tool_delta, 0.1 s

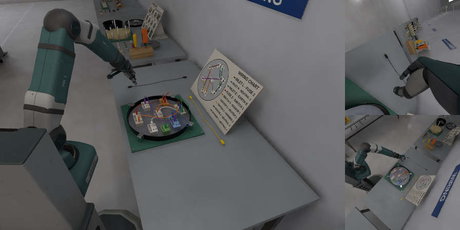R -219 618 1044, 39 91 13, -21 -5 98, 13, tips 15 27 124, 15 67 125, 6 43 74. Base. Camera 766, 0 65 76, 100 0 0

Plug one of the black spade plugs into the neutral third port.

R504521494506505498499t500501500i500500500m500500500 B500500500
